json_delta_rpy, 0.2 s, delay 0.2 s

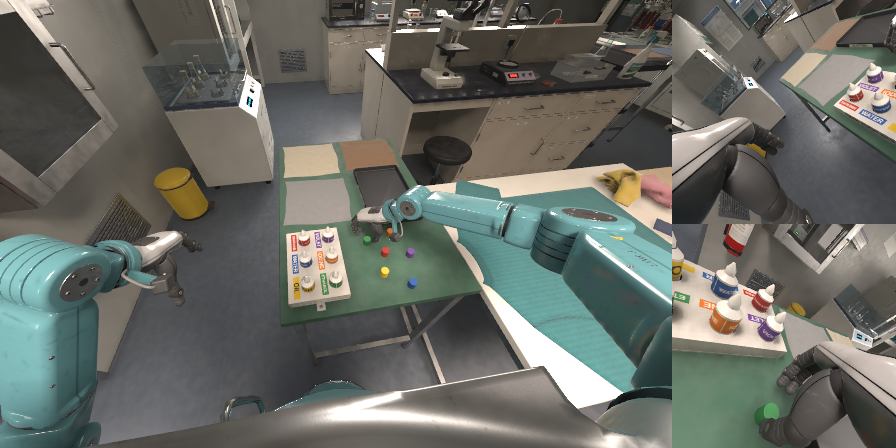R 543 -167 848, 0 0 -100, 69 73 0, 44, tips 15 17 124, 21 76 125, 4 76 125. L 379 254 1020, 0 0 -100, -100 0 0, 96, tips 15 12 123, 21 -106 124, 4 -106 125. Base. Head -8 50. Camera 123 -11 1426, 64 -9 -77, -14 -99 0

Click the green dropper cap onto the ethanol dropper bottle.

{}
